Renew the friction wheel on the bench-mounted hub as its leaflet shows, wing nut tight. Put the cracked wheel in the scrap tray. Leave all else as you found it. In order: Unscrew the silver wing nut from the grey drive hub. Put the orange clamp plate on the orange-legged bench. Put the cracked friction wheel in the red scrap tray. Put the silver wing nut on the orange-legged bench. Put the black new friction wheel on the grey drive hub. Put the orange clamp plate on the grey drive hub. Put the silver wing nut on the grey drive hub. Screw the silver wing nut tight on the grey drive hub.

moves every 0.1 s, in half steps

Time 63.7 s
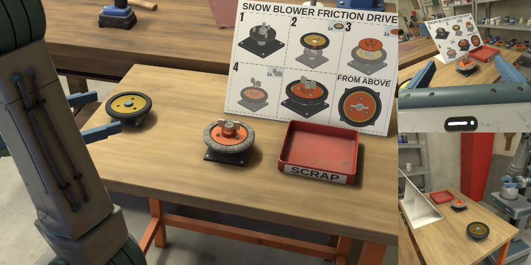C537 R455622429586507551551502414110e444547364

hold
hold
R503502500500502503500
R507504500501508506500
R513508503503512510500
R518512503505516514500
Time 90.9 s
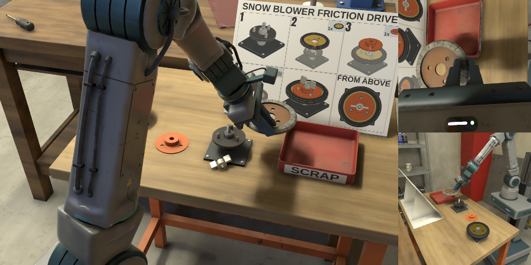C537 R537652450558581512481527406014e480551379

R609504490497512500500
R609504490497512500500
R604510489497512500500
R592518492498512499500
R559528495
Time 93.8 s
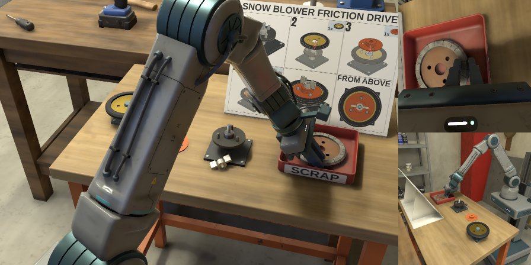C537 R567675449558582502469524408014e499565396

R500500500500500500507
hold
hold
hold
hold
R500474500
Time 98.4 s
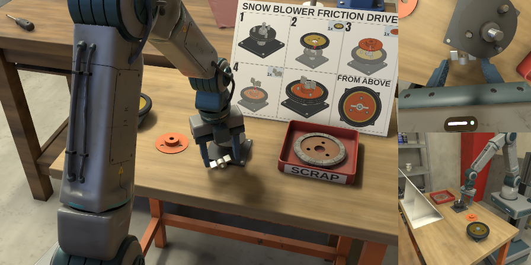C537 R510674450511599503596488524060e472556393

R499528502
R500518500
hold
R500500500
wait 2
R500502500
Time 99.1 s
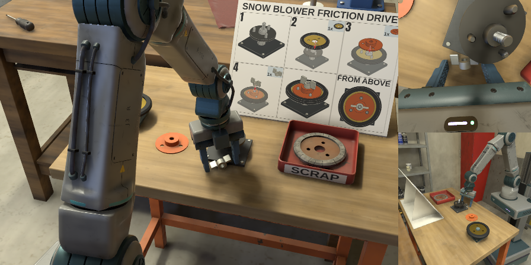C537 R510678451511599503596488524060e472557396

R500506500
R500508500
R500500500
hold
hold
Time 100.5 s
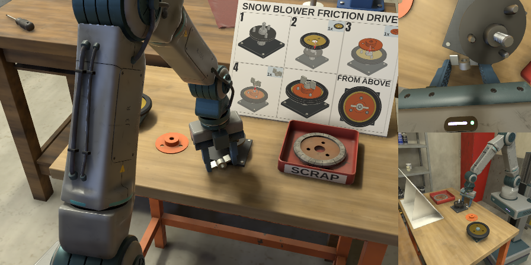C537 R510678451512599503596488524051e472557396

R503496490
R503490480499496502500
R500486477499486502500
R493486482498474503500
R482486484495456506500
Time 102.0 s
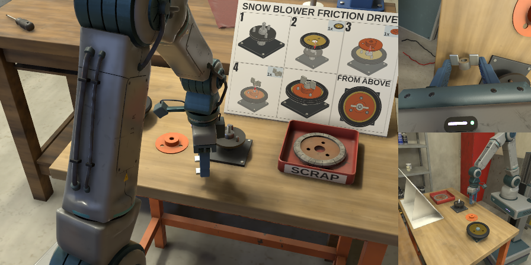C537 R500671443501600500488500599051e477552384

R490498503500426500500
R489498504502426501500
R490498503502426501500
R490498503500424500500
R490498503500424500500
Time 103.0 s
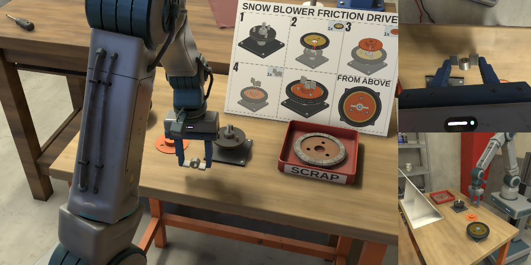C537 R495671443507600493401508511051e479553384

R499504494469438474500
R501502496469438471500
R501502496466440472500
R500502497466440472500e487516540
R501502498467440470500
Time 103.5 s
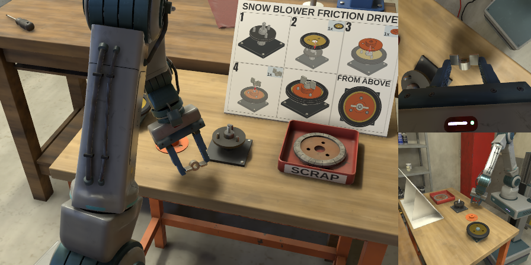C537 R495672443536591478413525459051e476556394

R503502500467438470500
R502500501467438470500
R500500503468440473500
R499498504468440473500
R499500504467440470500
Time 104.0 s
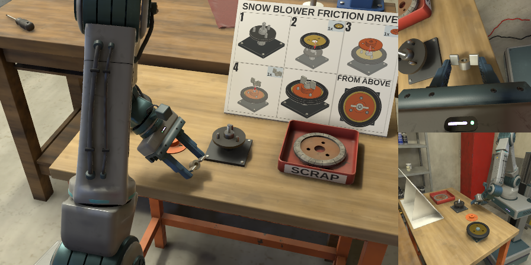C537 R495672443569571484456523413051e470560402

R497500508467440470500
R497500508469440471500
R497500508471444475500
R496512505479460481500
R498522503487476487500
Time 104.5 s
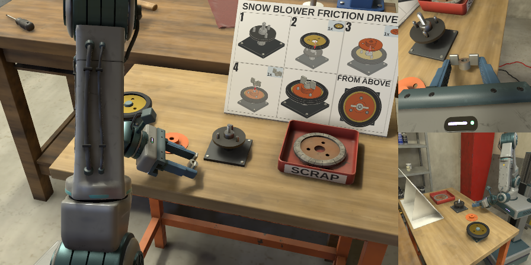C537 R494673445586550508508502400051e463564408

R500526500
R500522500498496499500
R500514500
hold
hold
hold
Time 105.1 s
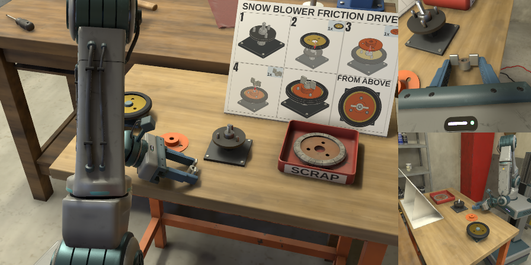C537 R494677446587549510511500401051e463567413

R501500498500500500513
hold
R500500500
hold
hold
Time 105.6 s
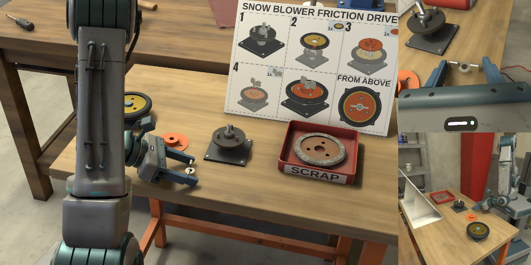C537 R494677446587549510511500401064e463567413

hold
R500474500
R500444500
R501414498
R499400502
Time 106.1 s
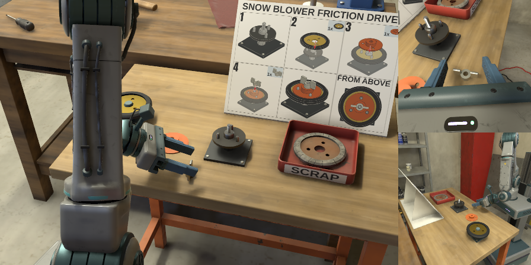C537 R494667446587549510511500401064e463561404

R488396516502498504500
R473406532504496511500
R449444557508492519500
R432482576511488526460
R422506589512486527460
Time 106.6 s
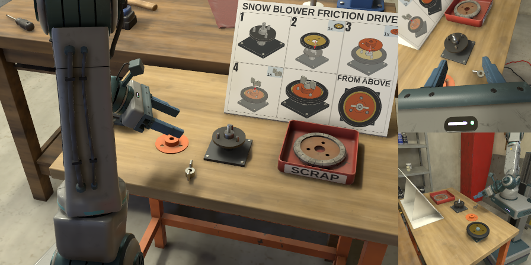C537 R485649456579558517516507402059e461553389

R421512590514486528463
R418516591513486530500e507516533
R418516588513486530500
R422516586513486530500
R424512580514486528500
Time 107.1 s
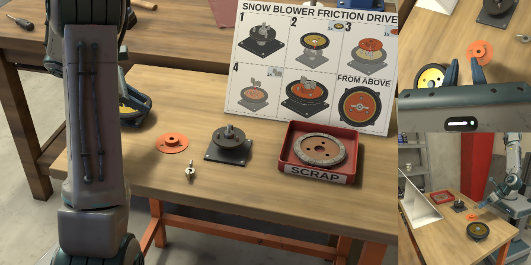C537 R464652479559574533524523406022e462557397

R440510565510490523500
R459508544508492516500
R479504524
hold
hold
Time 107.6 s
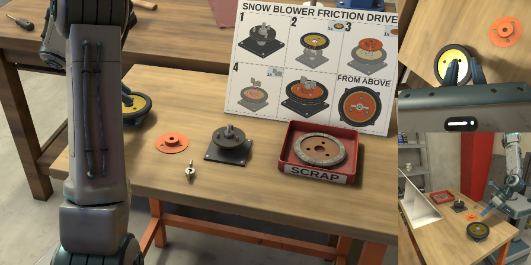C537 R454654490548578540526531409022e462560402

hold
R501500498
hold
R501500498
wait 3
R505518504
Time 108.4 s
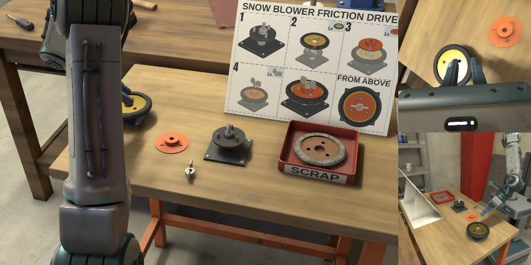C537 R455654489548578540527531409022e462560402

R511536506500498500500
R512546507
R511544506
R506538502
R502532501
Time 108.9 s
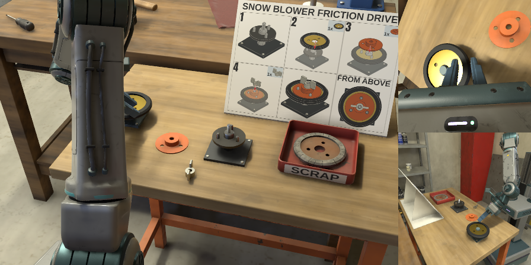C537 R457665491548578541527531409022e462563407

R500516500
R500506500
hold
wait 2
R500502500
R500506500
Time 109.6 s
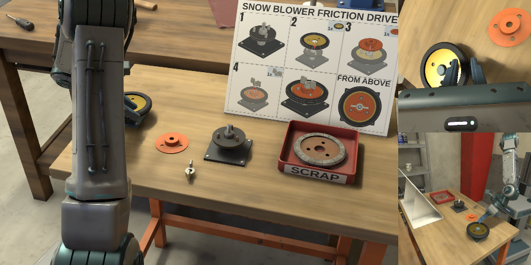C537 R457666491548578541527531409022e462564409

R500510500
R500510500
R500508500
R500500500
hold
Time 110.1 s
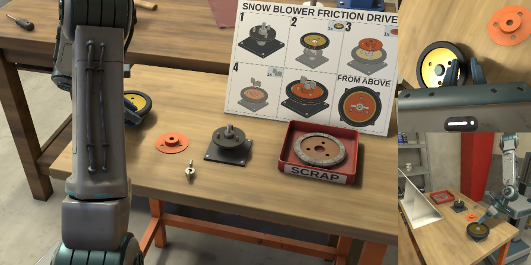C537 R457668491548578541527531409022e461565410

hold
hold
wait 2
R502498501500500500478
hold
hold
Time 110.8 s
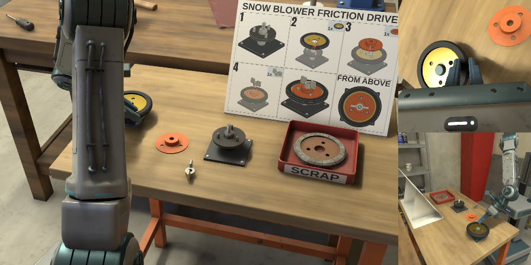C537 R457668491548578541527531409015e462565409

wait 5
R500496500
hold
hold
hold
R501480498
R501462498
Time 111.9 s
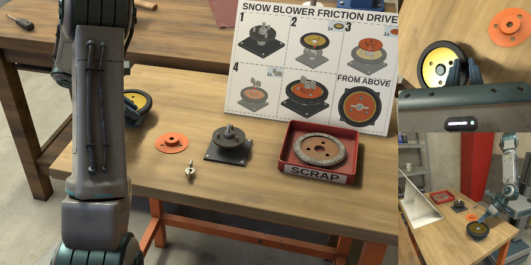C537 R457665491548578540527530409015e462564409

R501442498
R502434497
R523436487
R545448474
R570470461500500500500
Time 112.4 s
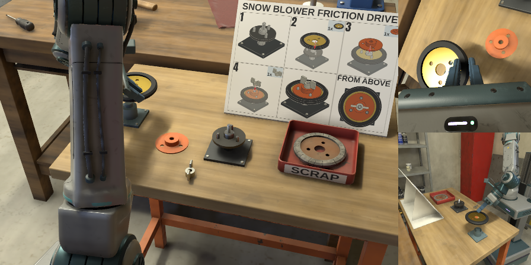C537 R463651487548578540528530409015e464558398

R585488452498500499500
R593496448498500499500
R593498445498500499500
R593498445498500499500
R593498445498500499500
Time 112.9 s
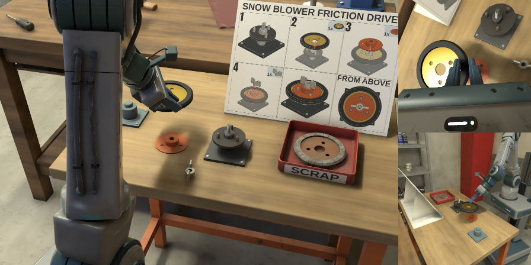C537 R487651473548579539528528408015e468551384

R591496446498500499500
R591496446498502499500
R591498446498502499500
R593498448498500499500
R587498448498500499500
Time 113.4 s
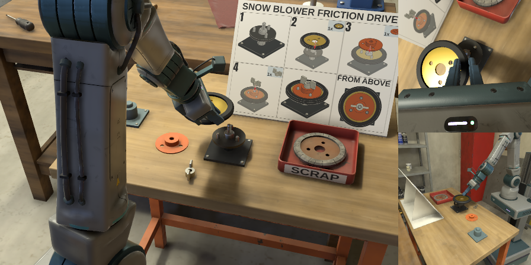C537 R511651460549579537529525408015e469548373

R578500454
R554512469500500497500
R532526482
R513534493
R504532498
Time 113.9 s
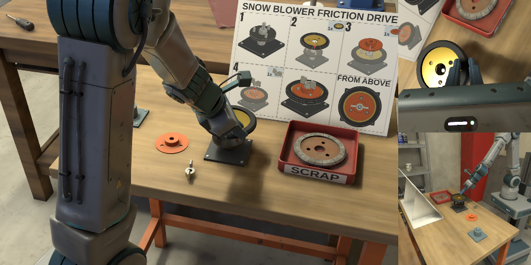C537 R521656453550579536529524407015e472548373

R498518499
hold
R498498499
R500498500
hold
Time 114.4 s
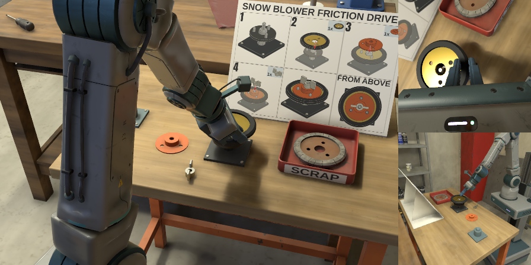C537 R521658453550579536529524407015e473549375

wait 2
R500500500
R499504502
R497506500
R497508500502498501500
R498508499
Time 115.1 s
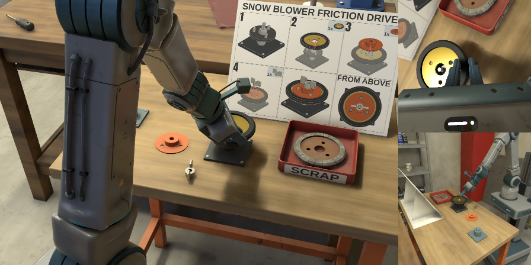C537 R521660454550579536529524407015e474549376

R500508500
R500508500
R500508500
R500508500
R500508500
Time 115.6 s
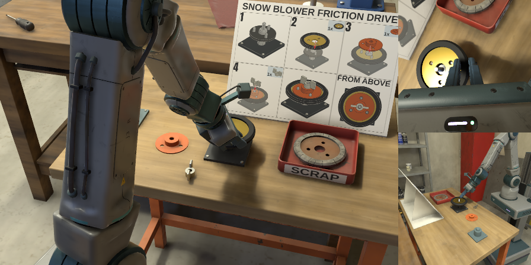C537 R521663454549579536530524408015e475550378

R498508499
R498508499
R500508500
R500508500
R500506500
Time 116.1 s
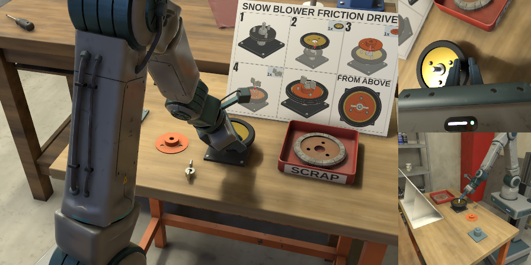C537 R521665454549579536530524408015e476551380

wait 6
R499498502
hold
hold
R500500500500500500510
R500500500500500500505
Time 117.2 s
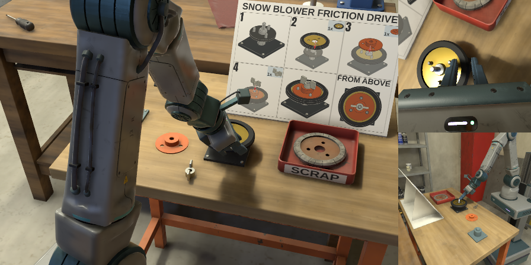C537 R521666454550579536529524407025e476551380

hold
hold
hold
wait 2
R500476500
R496450502
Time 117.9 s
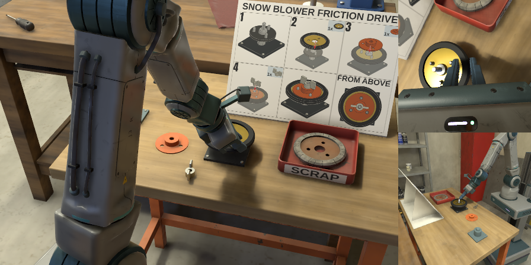C537 R521663454549579536529524408020e476551379

R480436510497498498500
R461442521494496495500
R436468534489494494500
R417492542488492493530
R411508548488492493500
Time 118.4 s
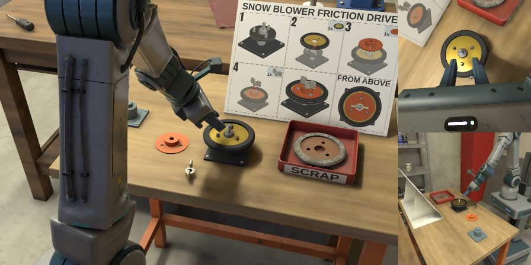C537 R509653460551579533534517407028e470549376

R410508549486492492500
R408508548486490492500
R409510546486490492500
R420522542488492493500
R435534536491494496500e500530566
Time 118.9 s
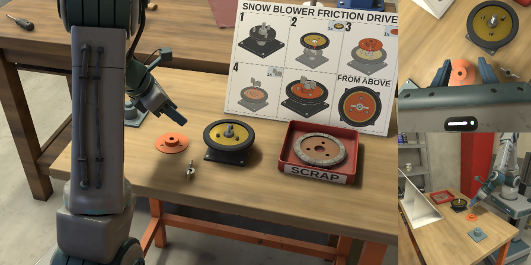C537 R484658473555579527542502409050e468554390

R460542522495496496500
R483538509
R496524502
hold
R501500498
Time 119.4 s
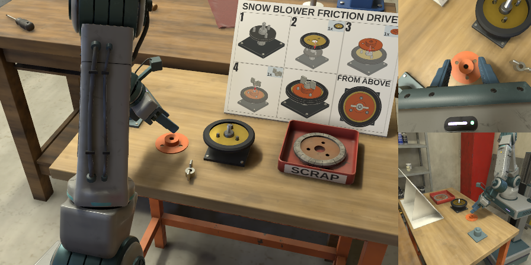C537 R480664475556579527543500410050e469558399

hold
hold
R500500500
R502510501
R505528504500498500500
R508542506
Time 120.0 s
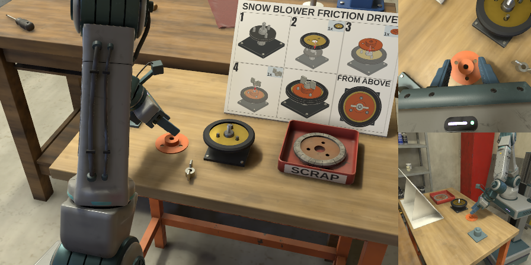C537 R481668476555579528544500410050e469559400

R509544504
R506540502
R503534500
R500524500500498500500
hold
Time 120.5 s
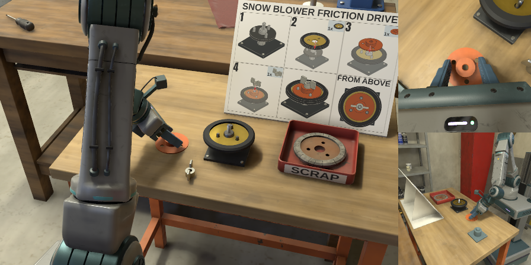C537 R482676476555579528545500411050e469563407

hold
hold
R500500500500500500475
hold
hold
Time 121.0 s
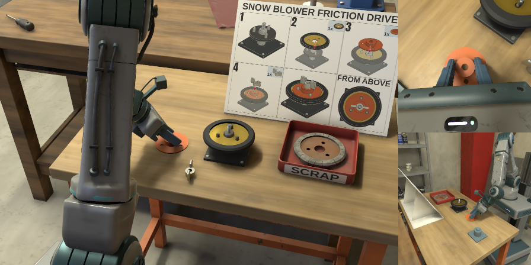C537 R482676476555579528545500411036e469563407

hold
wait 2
R502474501
R502444501
R503412500500502500500
R511400496
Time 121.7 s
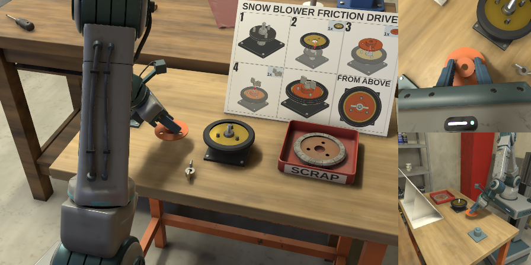C537 R482666476555579528545500410036e469559400

R540412490500508500500
R575436482500514500500
R597468479500518500500
R605488475500518500500
R606498473500520500500
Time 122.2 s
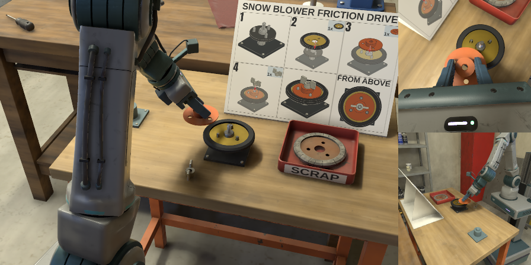C537 R503653471558579520532500405036e472554389

R599500473500518500500
R573508480500514497500
R545512487500510497500
R518510496
hold
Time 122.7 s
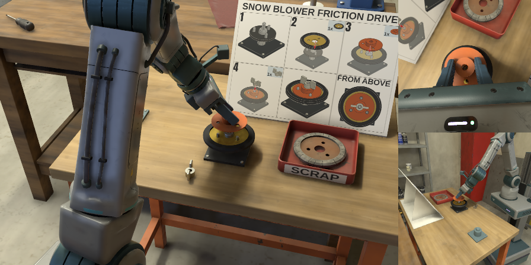C537 R517655467560579514523500403036e477555390

hold
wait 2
R500508497
R500516497
R500522500
R500522500
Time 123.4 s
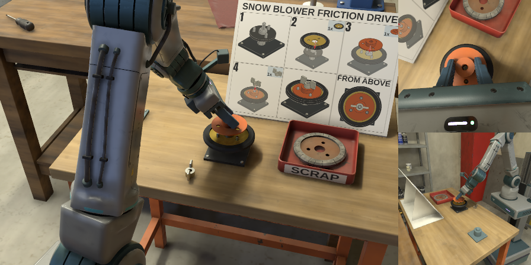C537 R517657467560579514523500403036e477556391

R498520499
R498520499
R500522503
R502518501
R499510502
